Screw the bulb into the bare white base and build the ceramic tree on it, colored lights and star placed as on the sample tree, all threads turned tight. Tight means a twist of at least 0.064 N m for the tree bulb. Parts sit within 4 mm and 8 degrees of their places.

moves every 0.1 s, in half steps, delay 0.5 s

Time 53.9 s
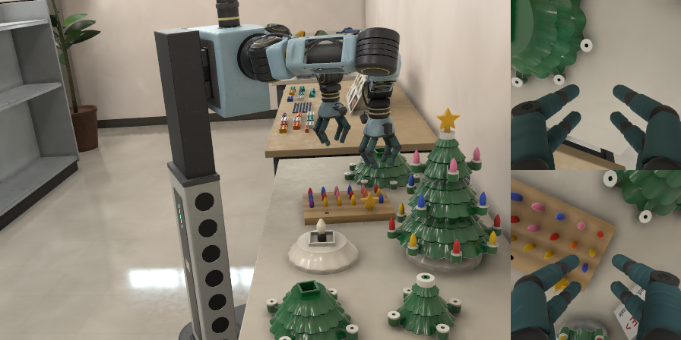C520 R580629610500600500592500539036t519474631i519526631m481526631r481474631e563541541 L553628675500600500408500461037t519527631i519474631m481474631r481526631e514547732

hold
hold
hold
hold
R517506508 L517506508
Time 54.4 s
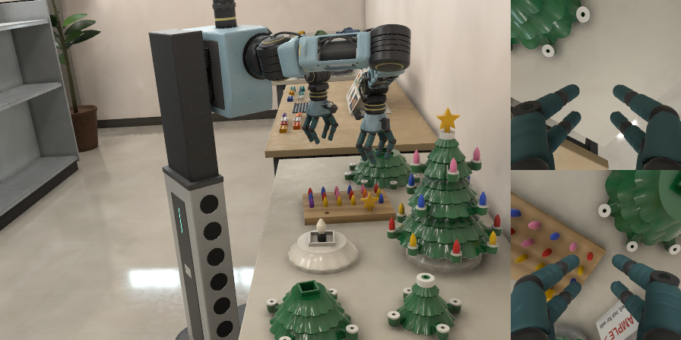C520 R580629621500600500587500550036t519474631i519526631m481526631r481474631e573541552 L545628682500600500413500451037t519527631i519474631m481474631r481526631e497547735

R538516519 L538518519
R564536531 L564538529
R581554539 L579556538
R588570540 L587570541
R586576538 L585574540
R569570532 L569568532
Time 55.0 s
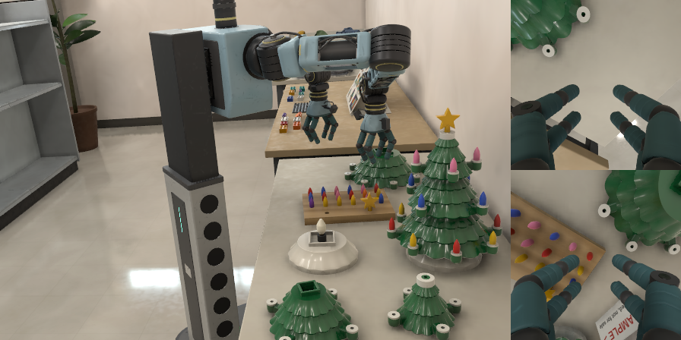C520 R580629621500600500587500550036t519474631i519526631m481526631r481474631e573541553 L546629682500600500413500451037t519527631i519474631m481474631r481526631e497547735

R552558524 L549558525
R529536515 L527538513
R512518507 L512520507
R503506502
hold
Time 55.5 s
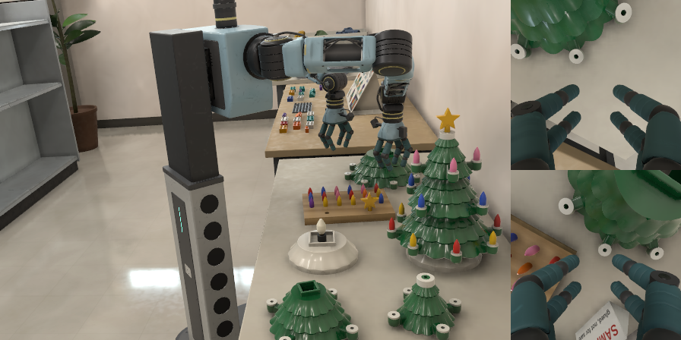C520 R595639628499600499587502549036t519474631i519526631m481526631r481474631e577546565 L561639688499600500413499451037t519527631i519474631m481474631r481526631e503555728

hold
hold
R491474506 L484482511500498500500
R483446512501498498500 L466464522
R466414524e502456491 L441448541
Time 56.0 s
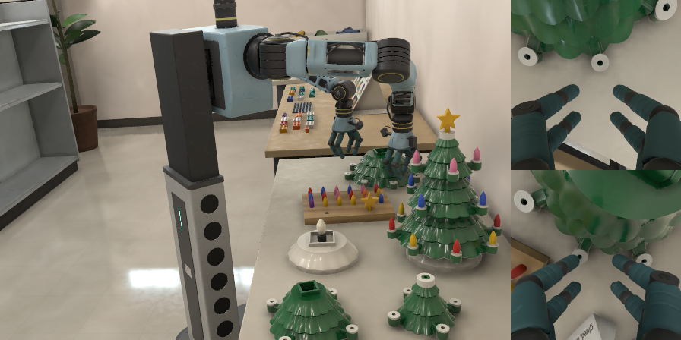C520 R602647631499600500587501550036t519474631i519526631m481526631r481474631e578551571 L568647692500600500413500451037t519527631i519474631m481474631r481526631e505560723

R449400537500498500500 L417444555500496500500
R427414555500496500500 L402444566
R408440571 L394450573500496500500
R394470583497496500500 L390454575499496502500
R386488589499496502500e504494584 L388460578499496502500
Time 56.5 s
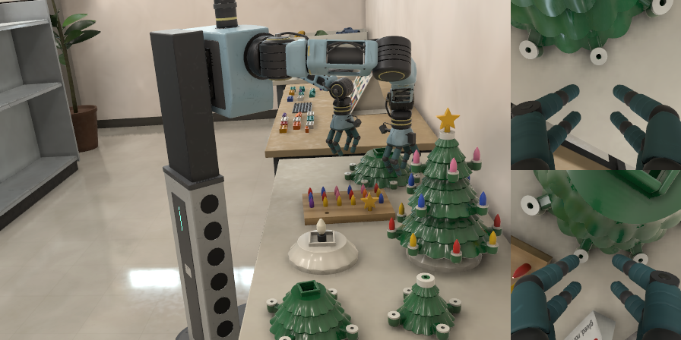C520 R601643632500600500587500550036t519474631i519526631m481526631r481474631e578550571 L565644693500600500413500450037t519527631i519474631m481474631r481526631e504558725

R382500591499496502500 L385466578499496502500
R381506590500496500500 L385472578499496502500
R382508589500496500500 L384480575500494503500e372482536
R386508587502496501500 L389488573e375484525
R403506574502496501500 L405502561500496503500
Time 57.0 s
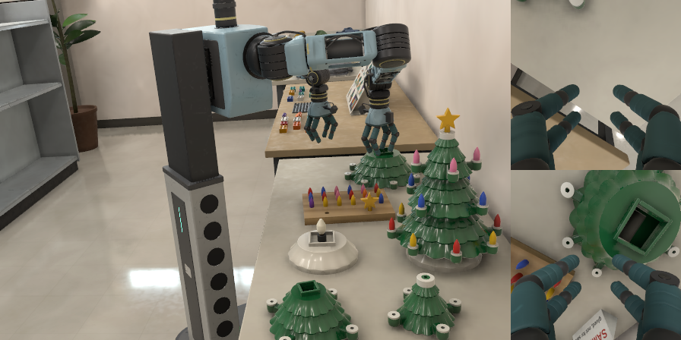C520 R586630645501600500586499552036t519474631i519526631m481526631r481474631e579542574 L546634707501600500415501448037t519527631i519474631m481474631r481526631e487550741

R422504559 L428512545
R450502535 L455514526
L477508513
hold
hold
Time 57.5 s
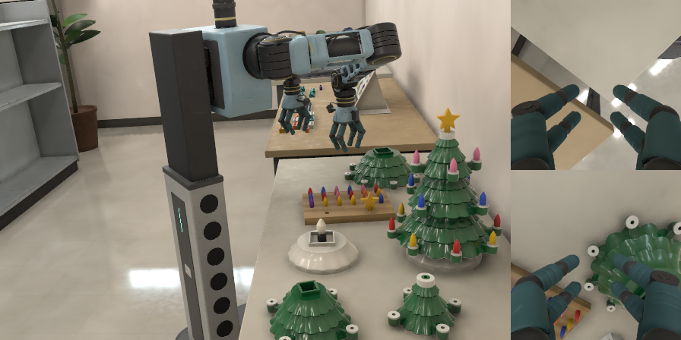C520 R563631663501600499584500554036t519474631i519526631m481526631r481474631e578543593 L524630722501600500416501446037t519527631i519474631m481474631r481526631e462546751

hold
hold
hold
hold
L499498494
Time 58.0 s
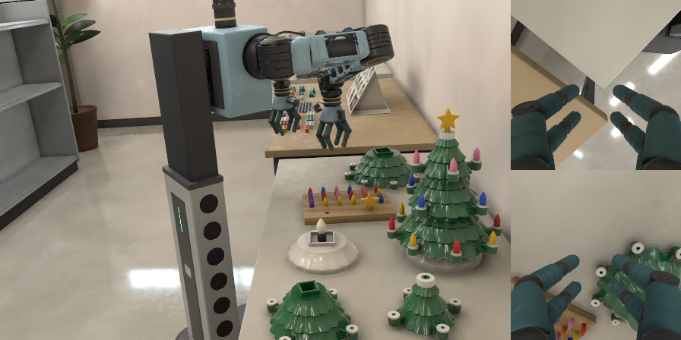C520 R555631669500600499584500555036t519474631i519526631m481526631r481474631e575545602 L517632727501600500417501445037t519527631i519474631m481474631r481526631e451546751

hold
hold
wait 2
B500500497
B502502488
B504504476
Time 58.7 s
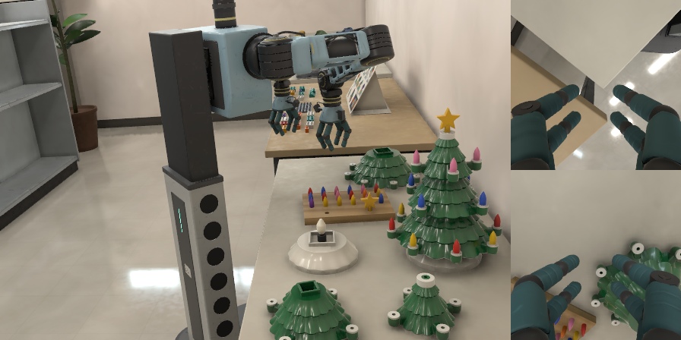C520 R555631669500600500584500555036t519474631i519526631m481526631r481474631e575545602 L517631727500600500417500445037t519527631i519474631m481474631r481526631e451546751

L501500498 B506507463
B508508451
R500500497 B510510441
B511511434
B512512429
B513512425
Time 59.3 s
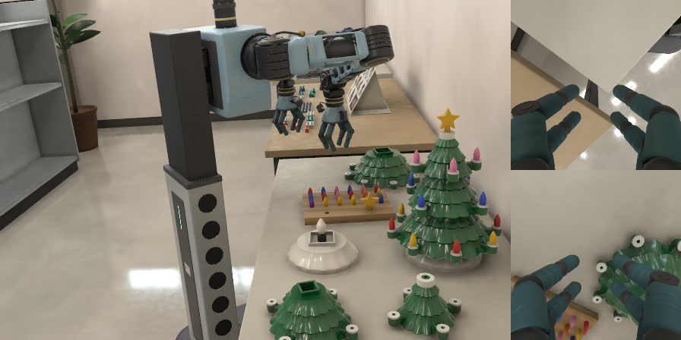C520 R557631666500600500586500551036t519474631i519526631m481526631r481474631e575545600 L522631725501600500414500449037t519527631i519474631m481474631r481526631e456546753

B513512424
B512511426
B511511430
B510510437
B509509445
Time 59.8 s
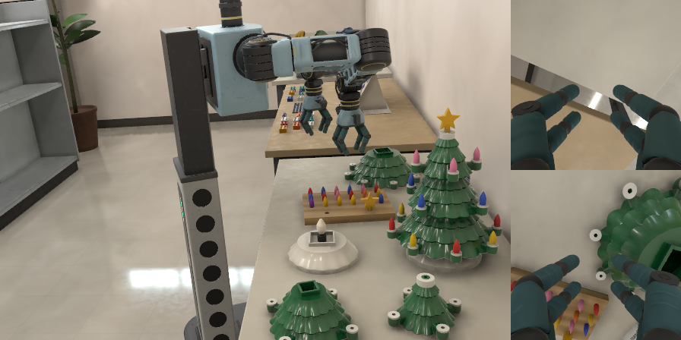C520 R568632651500600500596500529036t519474631i519526631m481526631r481474631e569545583 L548632717500600500404500471037t519527631i519474631m481474631r481526631e488546759

B508508455
B505506467
B503503480
hold
hold
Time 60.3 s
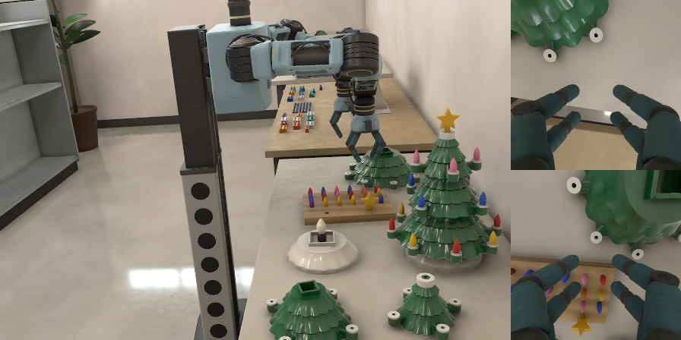C520 R575632631500600500600500503036t519474631i519526631m481526631r481474631e558545565 L573632700500600500400500497037t519527631i519474631m481474631r481526631e527546756

hold
hold
hold
hold
hold
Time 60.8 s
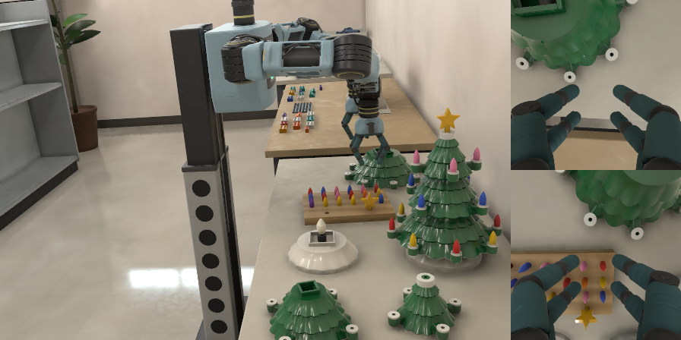C520 R576632624500600500600500494036t519474631i519526631m481526631r481474631e552545559 L580632693500600500400500506037t519527631i519474631m481474631r481526631e542546753

R501502498 L501500498
R516514499 L516514499
R533530500 L533530500
R553554503 L553554503
R564572501 L563570503
R559574502 L559572502
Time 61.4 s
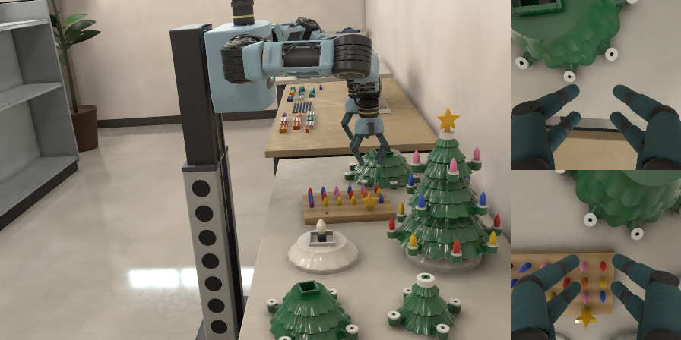C520 R576632624500600500600500494036t519474631i519526631m481526631r481474631e552545559 L580632693500600500400500506037t519527631i519474631m481474631r481526631e542546753

R546564500 L547562501
R526540499 L527540501
R511520499
hold
hold
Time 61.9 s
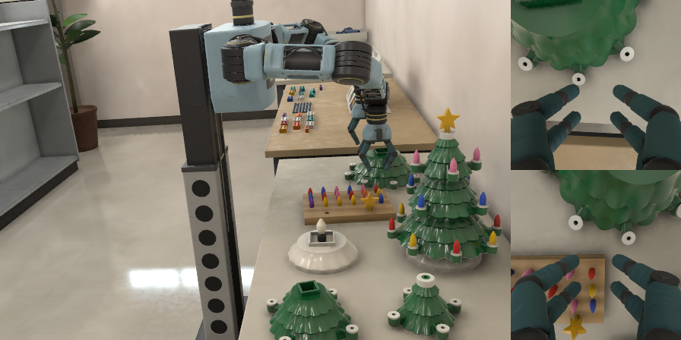C520 R583639625499600499600501494036t519474631i519526631m481526631r481474631e553550563 L587639694500600500400500506037t519527631i519474631m481474631r481526631e547548749

hold
hold
hold
hold
L498498496
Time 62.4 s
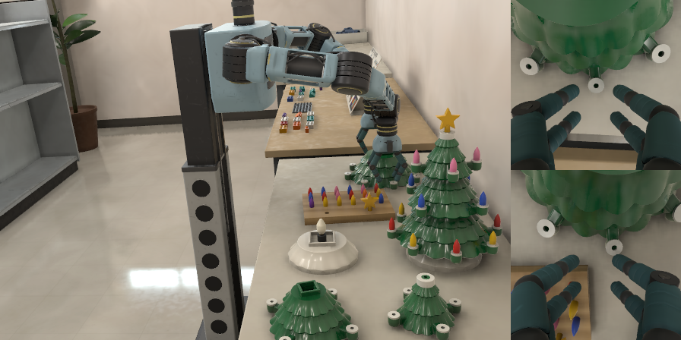C520 R589647625500600499600500494036t519474631i519526631m481526631r481474631e553556568 L593647694500600500400500506037t519527631i519474631m481474631r481526631e551552744

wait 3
R498500499
hold
hold
R512496501500492500500 L495498506500488500500
R525494504500486500500 L491496511500478500500
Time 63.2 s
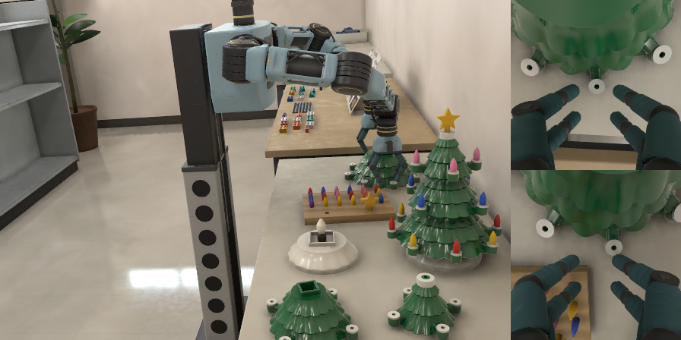C520 R589647625500600500600500494036t519474631i519526631m481526631r481474631e553556568 L593647694500600500400500506037t519527631i519474631m481474631r481526631e551552744

R534496506500484500500 L493498510500480500500
R534498506501484498500 L495498506
R524500505501488498500 L496498502500494500500
R512500501
hold
L498498499
hold
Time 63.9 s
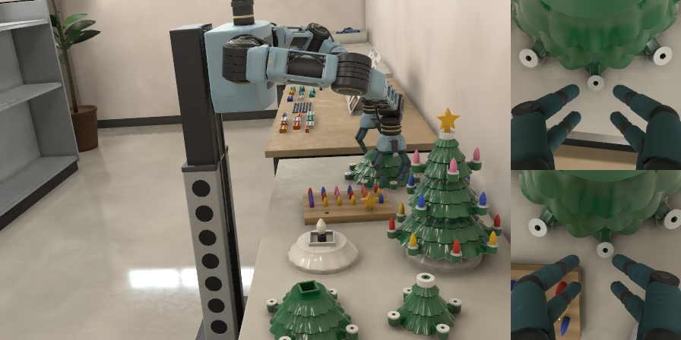C520 R593647626499600499600501501036t519474631i519526631m481526631r481474631e554557570 L592647695500600500400500497037t519527631i519474631m481474631r481526631e550552745

hold
R500510497 L498510499
R501522498 L498522496
R501536498 L498536496
R498546499 L500546497
R498542499 L498544499
R497534498 L498534499
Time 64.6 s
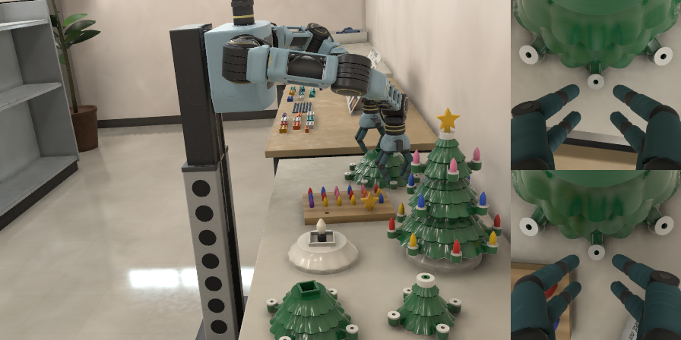C520 R596647627500600500600500505036t519474631i519526631m481526631r481474631e554558572 L592647696500600500400500495037t519527631i519474631m481474631r481526631e550552745

R497520498 L497520500
R497510498
hold
hold
hold
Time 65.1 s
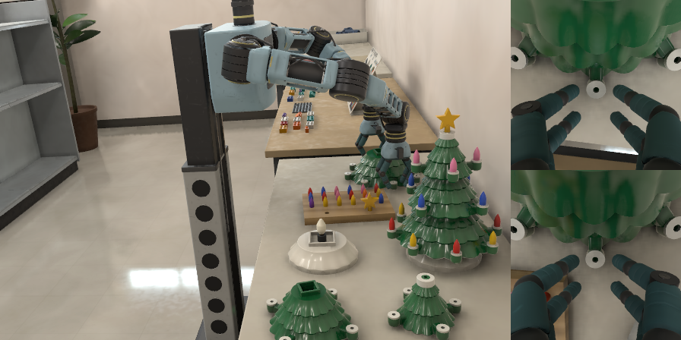C520 R596654627500600500600500505036t519474631i519526631m481526631r481474631e553562575 L593654695500600500400500495037t519527631i519474631m481474631r481526631e551555743

Rt500506500i500494500m500494500r500506500 Lt500495500i500506500m500506500r500494500
Rt500512500i500488500m500487500r500512500 Lt500488500i500512500m500512500r500488500
Rt500512500i500488500r500512500 L497498498i500512500m500512500r500488500
Rt500508497i500487496m500487496r500513496 Lt500497499i500505498m500506498r500494498
Rt500518491i500473486m500474486r500527486 Lt500488495i500520491m500520491r500480491
Rt500520490i500470483m500473484r500527484 Lt500478489i500534480m500532481r500467480
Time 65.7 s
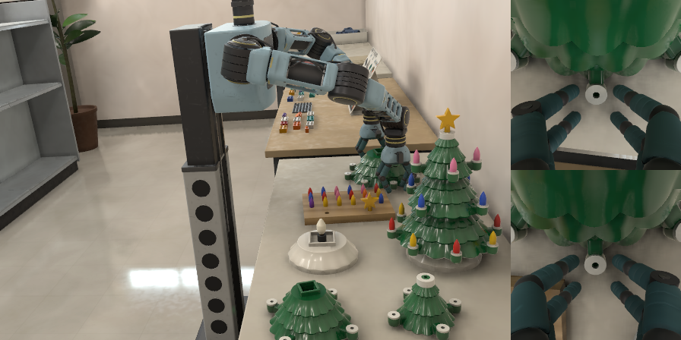C520 R596657626500600500600500505036t519474631i519526631m481526631r481474631e552564575 L593657696500600500400500495037t519527631i519474631m481474631r481526631e552556742

R498496499t500523488i500466479m500475484r500525484 L498496499t500471483i500542470m500538472r500462471
R497484498t500526486i500463475m500474482r500526482 L497484498t500471483i500541470m500531476r500469476
R491466498t500527485i500462473m500473480r500527480 L495466496i500542470m500531476
R472440494500506500500 L486440495500506500500i500542469r500469476e489472517
R447420490500510500500t500526486i500461473m500474481r500526481 L473420489500510500500e485460523
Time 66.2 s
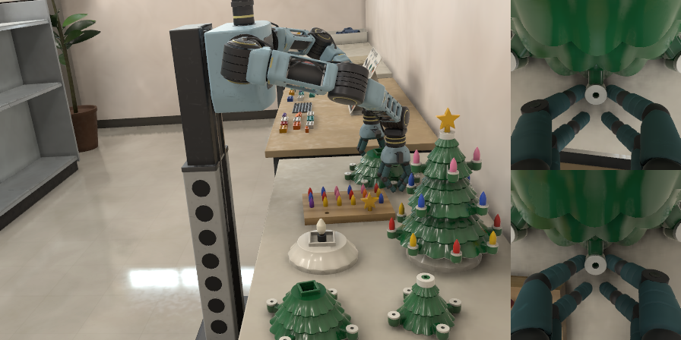C520 R596657626500600500600500505016t519484630i519516631m481508628r481492628e552564576 L592657695500600500400500495017t519517630i519483630m481488629r481512629e552556742

R420410486500516500500 L458408486500516500500
R397404484502520501500r500527480 L446404482500520500500
R381408482502524501500 L440408477500524500500
R369414480502528501500e484434432 L435416476502528501500
R363422481500530503500e481440443 L432422473502530501500e484480511
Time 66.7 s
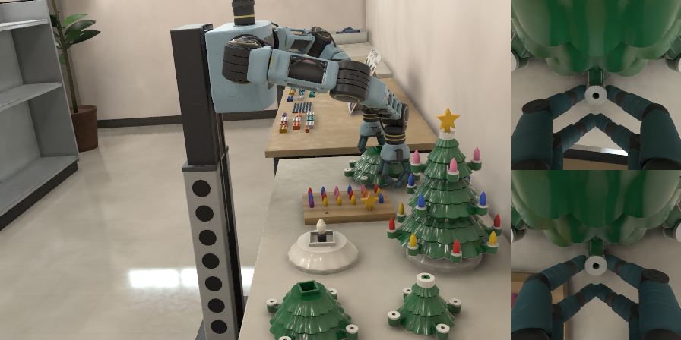C520 R595653626500600499600500504014t519485630i519515630m481505626r481495626e553561573 L592653695500600500400500496014t519515629i519485630m481495626r481505626e551554744

R361430482500530503500 L432428471502530501500
R371444484500526503500 L435442473500526500500
R389456488500522503500 L444456475499522502500
R423472492500516503500 L461474482
L479484491499508502500
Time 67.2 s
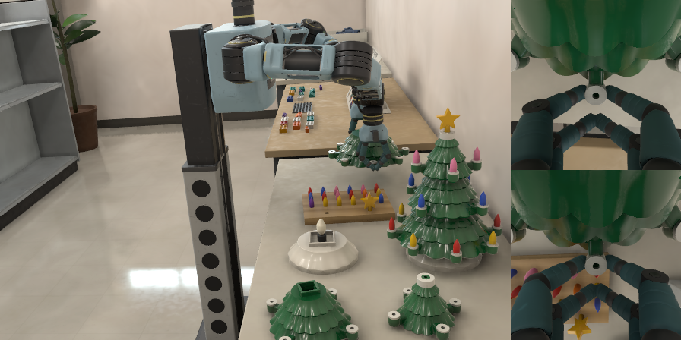C520 R576636623501600500600499491014t519485630i519515630m481505626r481495626e552547558 L583636692501600500400501509014t519515629i519485630m481495626r481504627e545547750

L491492496
L497496498500502500500
hold
hold
hold
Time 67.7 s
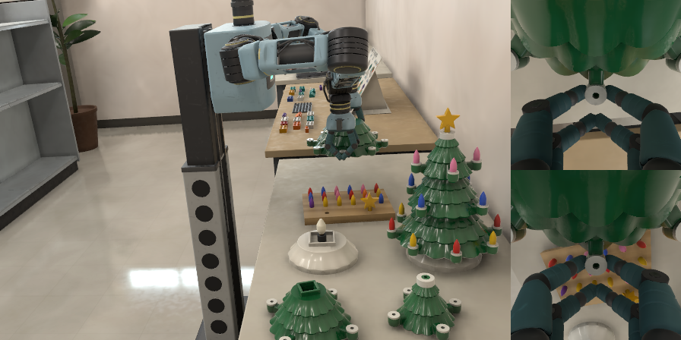C520 R553625621501600500597499474014t519485630i519515630m481505626r481495626e549540551 L571625687501600500403501526014t519515629i519485630m481495626r481504627e541544753

hold
R497498498
hold
hold
B500497497
B501490488
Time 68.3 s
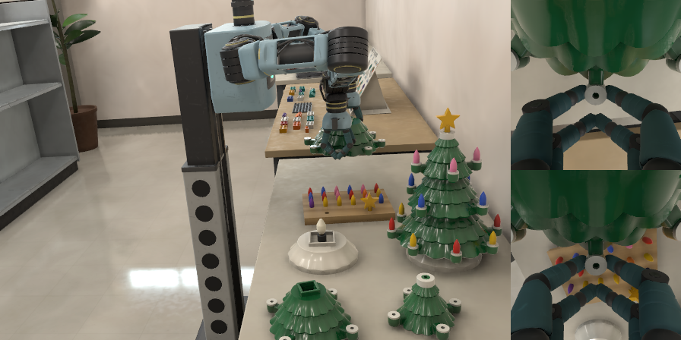C520 R552625620500600500596500472014t519485630i519515630m481505626r481495626e548540550 L571625687500600500404500528014t519515629i519485630m481495626r481504627e541544753

B501479475
B501468461
B500459449
B500451440
B500444433
B500440428
B500439425
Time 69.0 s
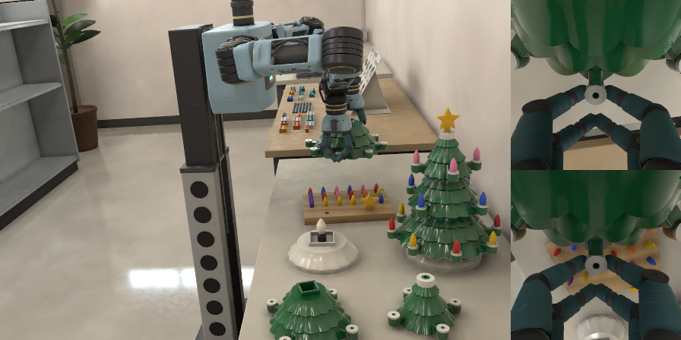C520 R550625612500600499595500467014t519485630i519515630m481505626r481495626e545540543 L573625677500600499405500533014t519515629i519485630m481495626r481504627e545544746

B500439425
B500440427
B500444432
B500451440
Rt500525487i500461472r500526481 Lt500472485i500543468r500469475 B500459450
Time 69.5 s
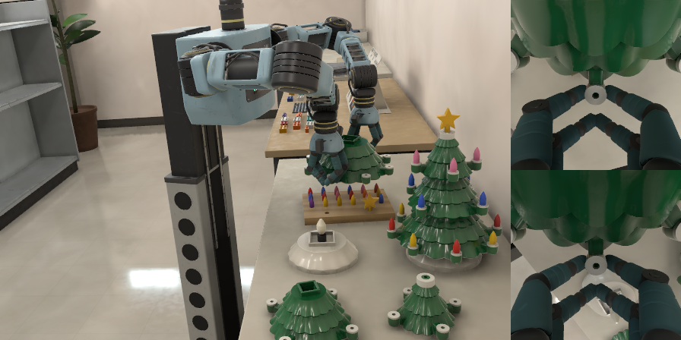C520 R535625565500600500584500445014t519485630i519515630m481505626r481495626e516540503 L573625623500600500416500554014t519515629i519485630m481495626r481504627e563544700

B500468461
B501478474
B501490487
hold
hold
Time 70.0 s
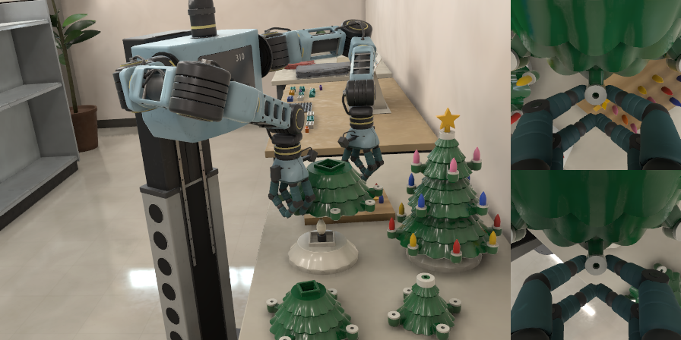C520 R508625523500600501567500426014t519485630i519515630m481505626r481495626e473540468 L559625569500600500433500574014t519515629i519485630m481495626r481504627e569544646

hold
hold
L494494498
R494498498
hold
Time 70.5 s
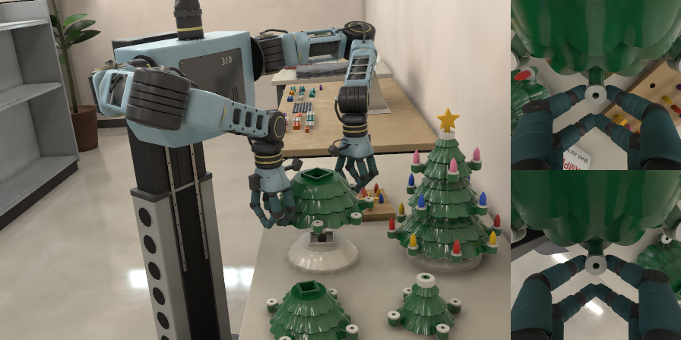C520 R500625514500600500562500422014t519485630i519515630m481505626r481495626e457540459 L554625557500600500438500578014t519515629i519485630m481495626r481504626e568544628

hold
R498514503 L498514503
R495532504 L496532502
R496550502 L496548502
R496556502 L496556502
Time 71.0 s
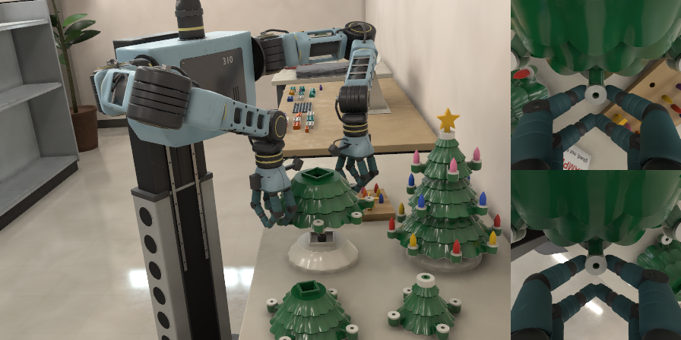C520 R500625514500600500562500422014t519485630i519515630m481505626r481495626e457540459 L554625557500600500438500578014t519515629i519485630m481495626r481504626e569544628

R497558500 L496558502
R497554500 L496554502
R496544499 L496544502
R494534501 L497532500
L497518500
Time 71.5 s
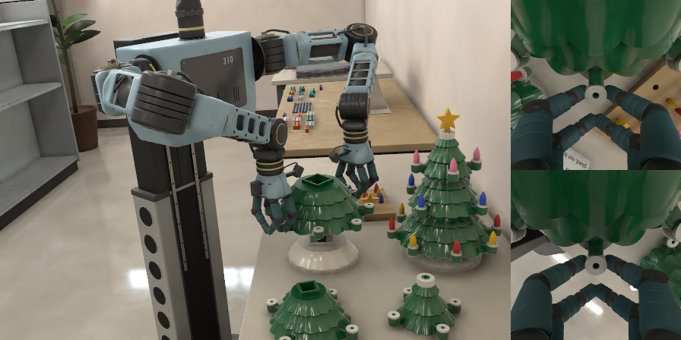C520 R500630515500600500562500422014t519485630i519515630m481505626r481495626e458542459 L554630557500600500438500578014t519515629i519485630m481495626r481504626e569545627

hold
R497500500i500460471
R497498500
hold
hold
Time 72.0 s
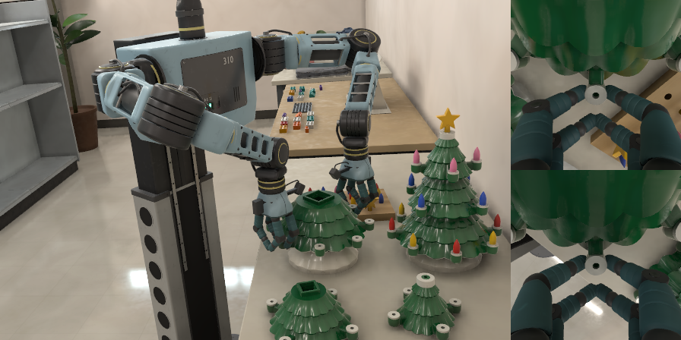C520 R500640514500600500562500422014t519485630i519515630m481505626r481495626e460548460 L554640557500600500438500578014t519515629i519485630m481495626r481504626e570549623

R496502499 L497502500
R496508499 L496508499
R496514499 L496514499
R498516499 L497516500
R497516500 L497516500
R497518500 L497516500
R497518500i500460470m500473479r500527479 L497518500
